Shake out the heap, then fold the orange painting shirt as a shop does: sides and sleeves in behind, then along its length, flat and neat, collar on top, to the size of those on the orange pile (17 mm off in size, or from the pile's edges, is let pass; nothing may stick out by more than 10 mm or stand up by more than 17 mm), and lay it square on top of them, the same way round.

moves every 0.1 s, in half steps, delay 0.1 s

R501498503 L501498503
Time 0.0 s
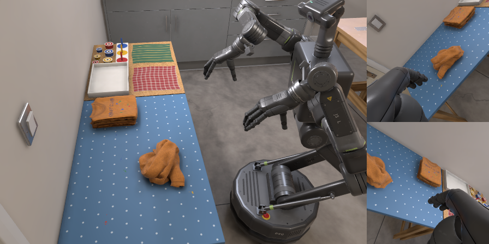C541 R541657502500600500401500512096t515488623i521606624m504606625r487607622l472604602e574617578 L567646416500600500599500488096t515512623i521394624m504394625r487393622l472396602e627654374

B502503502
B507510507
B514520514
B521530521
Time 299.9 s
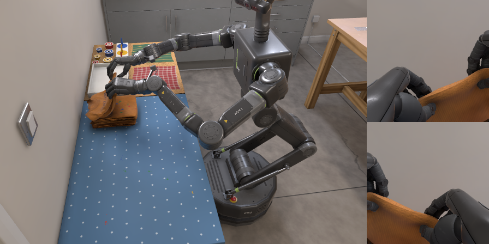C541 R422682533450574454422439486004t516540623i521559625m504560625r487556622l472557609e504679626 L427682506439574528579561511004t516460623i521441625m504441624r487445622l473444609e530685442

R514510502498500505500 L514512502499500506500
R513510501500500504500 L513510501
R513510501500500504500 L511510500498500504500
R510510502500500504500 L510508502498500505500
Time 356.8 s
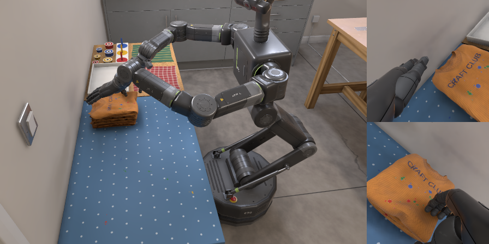C541 R441704537507600494405505471056t515511624i521582625m504583625r487583621l472585609e498659619 L429684490502600510598500481030t555396575i527356597m504347602r482355597l460376585e520658447

R502502501
hold
hold
R502500501499500502500t500503500i500499500m500499500r500495500l500495500
R500500500t501508500i500496500m500498500r500494500l500494500
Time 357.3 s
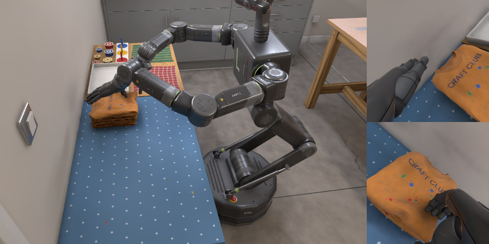C541 R441705537508599494405506471056t515511624i521582625m504583625r487583621l472585609e497660618 L429684490502600510598500481030t555396575i527356597m504347602r482355597l460376585e520657447

R500500500497498501500t500501500i500499500m500499500r500497500l500497500
R500500500497498503500t500506500i500496500m500498500r500496500l500497500
R499502502498498504500t500499500i500498500m500498500r500500501l500501500
Rt500503500m500499500r500497500l500497500
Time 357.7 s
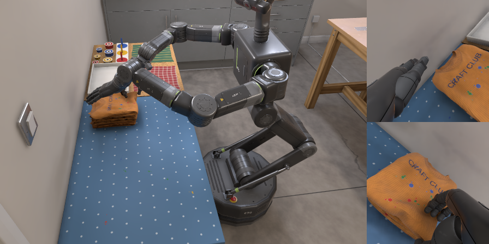C541 R441706537506600492405504470048t515516624i521579625m504580625r488577621l472580609e498661619 L429684490502600510598500481030t555396575i527356597m504347602r482355597l460376585e520657447

R500500500499498502500t500510499i500495500m500497500r500497500l500496500
R500500500498498504500t501518497i500491499m500496500
R500500500498498504500t501520496i500489498m500494499r500497500l500497500
R500500500499498502500i500491498m500494499r500495500l500496500
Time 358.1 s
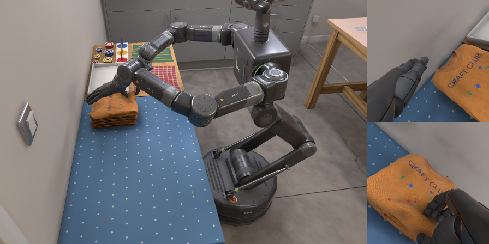C541 R440706537504600492405501468031t516529623i521572625m504577625r488574621l472576609e498661620 L429684490502600510598500481030t555396575i527356597m504347602r482355597l460376585e520657447

R500500500499498502500t500503500i500495500m500495500r500494500l500494500
R500498500498498504500t500497501i500499500
R500498500t499493502i500501501r500499500l500499500
R500500500499498502500t499490502i500504500m500500501r500502500l500503500
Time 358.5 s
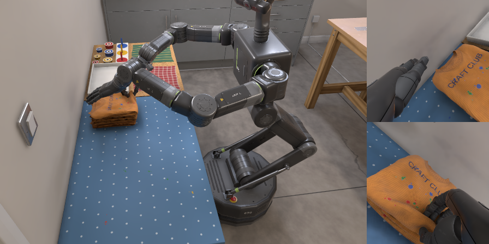C541 R439706537502600491406499467020t516534622i521567624m504572625r488569621l472570609e498662620 L429684490502600510598500481030t555396575i527356597m504347602r482355597l460376585e520657447

R500500500499498502500t499488502i500505501r500504500l501505500
R500498500498498504500t500492502l501503500
hold
R500500500499498502500
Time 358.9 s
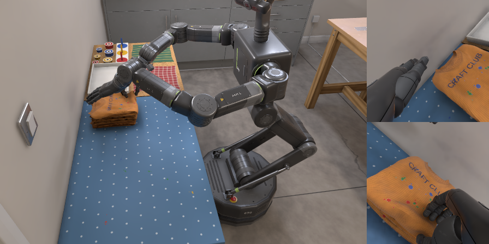C541 R439707537501600491406497466033t515523624i521571625m504571625r488572621l473574609e498662621 L429684490502600510598500481030t555396575i527356597m504347602r482355597l460376585e520657447

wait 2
R502498501
Rm499502500
Rt500498499i500502500m499503500r500501500l500501500
R504498500499502502500t500497499i500503500m499505500r500502500l500502500
R508498501499504502500t500498500i500502501
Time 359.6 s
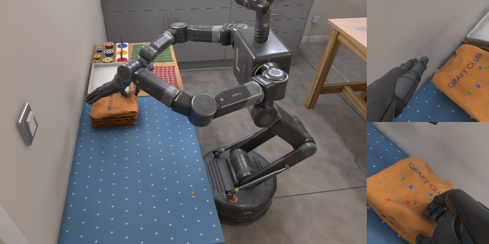C541 R439707537500600490406497465035t515522625i521572625m504572625r488572621l473574609e498662621 L429684490502600510598500481030t555396575i527356597m504347602r482355597l460376585e520657447

R510498502501506503500t500496500i500504500m500507500r500504500l500504500
R511496500501506503500
R508496501499506502500t500494500i500506499m501509500r500506500l500506500
R508494501t500497500i500502500m501505501r500502500l500502500
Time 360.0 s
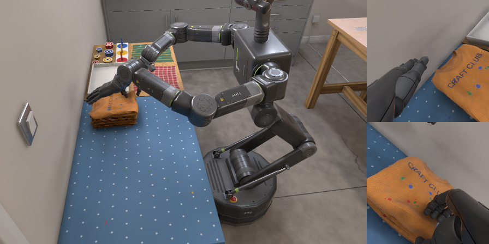C541 R440706537498600490405495469044t515518624i521576625m503578625r487576621l473578609e499663622 L429684490502600510598500481030t555396575i527356597m504347602r482355597l460376585e520657447

R508494501500502500500t500496500i500504500m501507500r500504500l500504500
R506492501t500497500m500504500
R504490500m500499500l500503500
R504488500501502498500t500498500i500502500r500502500
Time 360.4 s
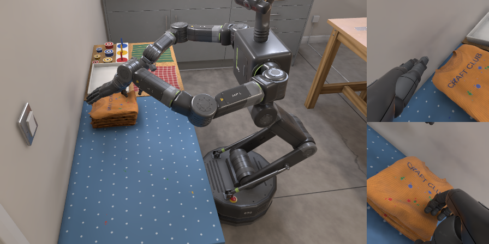C541 R441706537498599490405495471054t515514624i521580625m504585625r487581621l473583609e499662622 L429684490502600510598500481030t555396575i527356597m504347602r482355597l460376585e520657447

R504484500i500501500
R504482500
R504482500501500498500m500499500
R504482502t500499500i500501500m499500500l500501500
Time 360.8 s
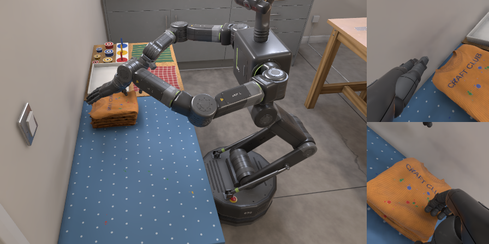C541 R442703537498600491404496471055t515512624i521582625m504582625r487582621l473584609e499661622 L429684490502600510598500481030t555396575i527356597m504347602r482355597l460376585e520657447

R503480499502500496500
R503480499
R503480499502500496500
R501482503m501500500
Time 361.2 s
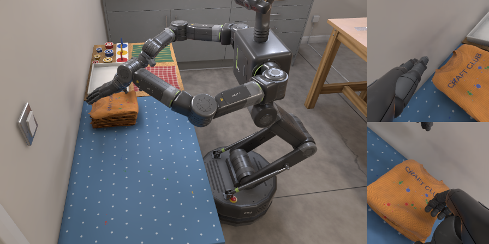C541 R442700537501600491404498471056t515511624i521582625m503582625r487582621l472585609e498659621 L429684490502600510598500481030t555396575i527356597m504347602r482355597l460376585e520657447

R502488501499500497500
hold
hold
hold
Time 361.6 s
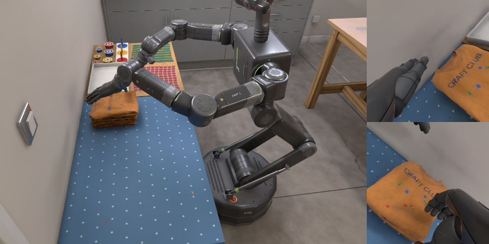C541 R442697537502600491404500471056t515511624i521582625m504582625r487582621l472585609e498658621 L429684490502600510598500481030t555396575i527356597m504347602r482355597l460376585e520657447

R504498491
R505498480e492492479
R506498472501500498500
R506498468501502498500
R507498466
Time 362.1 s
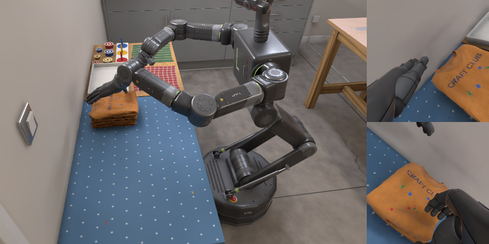C541 R443698534503600492404501471056t515511624i521582625m504582625r487582621l472585609e497657618 L429684490502600510598500481030t555396575i527356597m504347602r482355597l460376585e520658447

R507498464
R507498466501502498500
R507498466
R507498464
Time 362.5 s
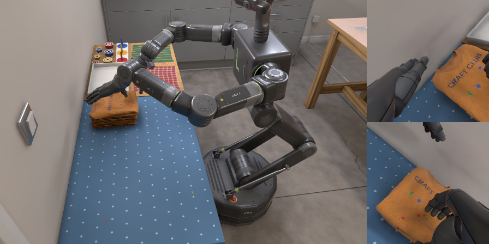C541 R444698526504600492404502473056t515511624i521582625m504582625r487582621l472585609e495657611 L429684490502600510598500481030t555396575i527356597m504347602r482355597l460376585e520658447

R507498466500502500500
R507500470
R506500472
R505502474
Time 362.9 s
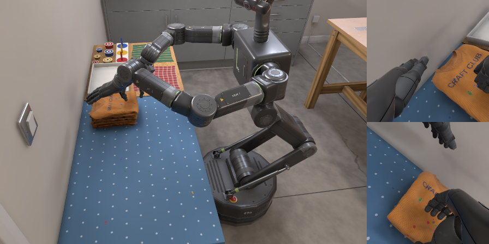C541 R445698519505600492403502474056t515511624i521582625m504582625r487582621l472585609e494657604 L429684490502600510598500481030t555396575i527356597m504347602r482355597l460376585e520658447

R504500476500502500500
R505500480
R505500485
R503502488
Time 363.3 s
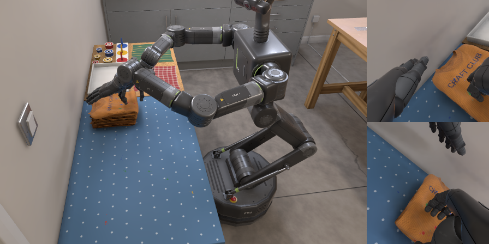C541 R446699514505600492403503475056t515511624i521582625m504582625r487582621l472585609e494657599 L429684490502600510598500481030t555396575i527356597m504347602r482355597l460376585e520658447

R503502493e500496489
R501502498
R500504500
R502514501
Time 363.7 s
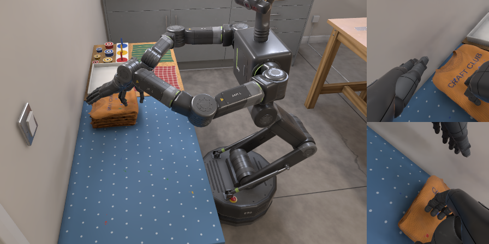C541 R446699512505600492403502475056t515511624i521582625m504582625r487582621l472585609e494657597 L429684490502599510598500481030t555396575i527356597m504347602r482355597l460376585e520657447

R502516501499500502500l500499500
R502520501498500504500
R501520503498500504500
R501520503500500504500
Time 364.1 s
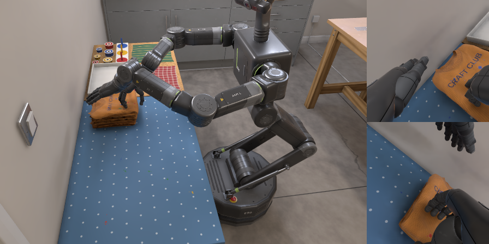C541 R446703512503600492403501475056t515511624i521582625m504582625r487582621l472584609e494659597 L429684490502599510598500481030t555396575i527356597m504347602r482355597l460376585e520657447

R502516501
R504510502499500502500
hold
Ri500499500
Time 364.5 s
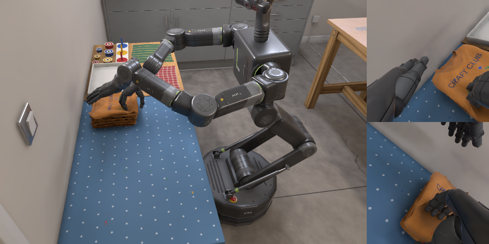C541 R446707512501600492403499475056t515511624i521583625m504582625r487582621l472584609e494661598 L429684490502600510598500481030t555396575i527356597m504347602r482355597l460376585e520657447

hold
Rt500501500r500498500l500498500
R499500502t500506500i500497500m500499500r500494500l500495500
R497500501499498502500t500502500i500498500m500498500r500498500l500498500
Rt500504500i500498500r500496500l500496500
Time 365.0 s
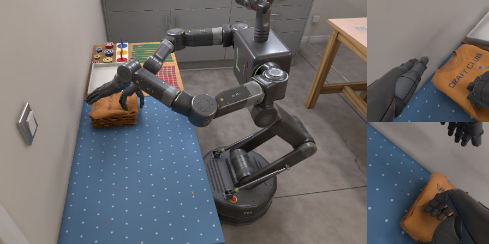C541 R445707512501600492403499474052t515514624i521581625m504581625r487579621l472581609e494661598 L429684490502599510598500481030t555396575i527356597m504347602r482355597l460376585e520657447

R497500501t501509499i500495500m500497500r500496500l500497500
R497498501499500502500t501500500i500499500m499500500r500498500l500499500
R497498501t500505500i500496500m500498500r500497500l500497500
R499500502498498504500t500511498i500492499m500496500r500496500l500496500
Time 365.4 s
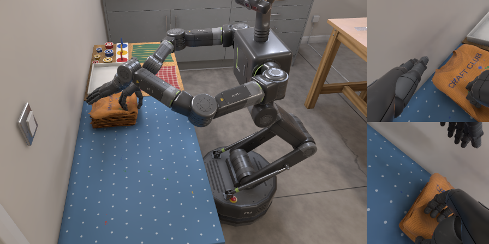C541 R444707511500600491404497474045t516519624i521578625m504579625r487576621l472579609e494662598 L429684490502599510598500481030t555396575i527356597m504347602r482355597l460376585e520657447

R499500502t501520496i499489498m500494499
R499500502499498502500t501518496i499489498m500494499r500496500l500497500
R499498502499498502500t501509498i500494499m500494499r500496500l500496500
R500498500t500499501i500498501m500496501r500495500l500495500
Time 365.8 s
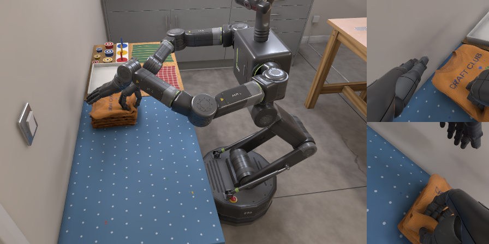C541 R444707512498600490404495472019t516536621i520567624m504573624r487572621l472574609e495662599 L429684490502599510598500481030t555396575i527356597m504347602r482355597l460376585e520657447

R500498500498498504500t499495502m500498501
Rt499493502i500501501m500500501r500499500l500499500
R499500502t499491502i500503500r500503500l500503500
R500500500499500502500t500490502i500505501m500502501r500505500l500504500
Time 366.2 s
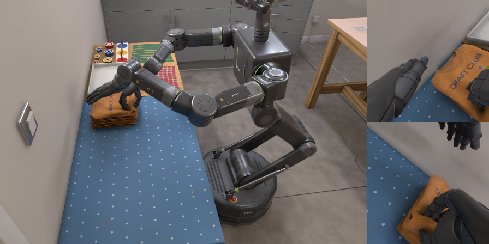C541 R443707511496599490404493471022t515531623i521567625m504570625r487568621l472570609e495662599 L429684490502600510598500481030t555396575i527356597m504347602r482355597l460376585e520657447

R500500500498498504500i500504501m500501501r500503500
Rt500496501
hold
Ri501501500m500502501
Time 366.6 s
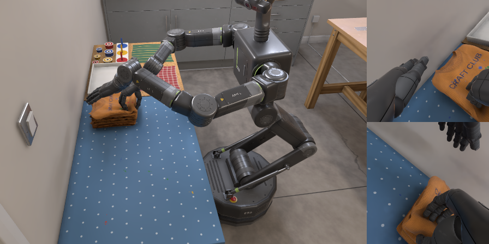C541 R443707511495599489405492471033t515523625i521571625m504570625r487572621l472574609e495663600 L429684490502600510598500481030t555396575i527356597m504347602r482355597l460376585e520657447

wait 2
R504498502499502502500t500497500i500505500m499507501r500504500l500503500
R508498501501504503500t500498500i500504500m499506501r500502500l500502500
R512498503501504503500t500493500i500510500m499512500r500507500l500507500
R512496503500504500500t500498500i500504500m500506500r500501500l500502500
R510494502500504500500t500493500i500508500m500510500r500506500l500506500
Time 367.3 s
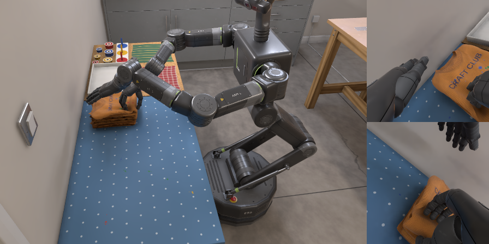C541 R444707511493599489404490473041t515520625i521576625m503576625r487575621l472577609e495663600 L429684490502599510598500481030t555396575i527356597m504347602r482355597l460376585e520657447

R506492501i500503500m500508500r500505500l500504500
R505492502500502500500i500502500m500507500
R505490502t500497500m501501500l501503500e498490499
R504488502499500497500m501497500
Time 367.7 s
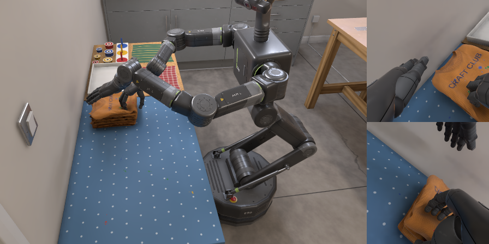C541 R445706512493599490404490475055t515514625i521582625m503586625r487581621l472583609e495663600 L429684490502599510598500481030t555396575i527356597m504347602r482355597l460376585e520657447

R504486502m500495500
R504484502502500496500
R504482502502500496500m500499500r500501500
R503482499502500496500
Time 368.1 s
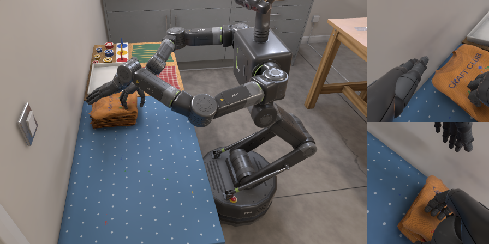C541 R446704512495599490404492475055t515512625i521582625m504582625r487582621l473585609e494660600 L429684490502600510598500481030t555396575i527356597m504347602r482355597l460376585e520657447

R502482501501500494500
R502480501501500494500
R504480502501500494500t500499500i500501500
R504482502502500495500
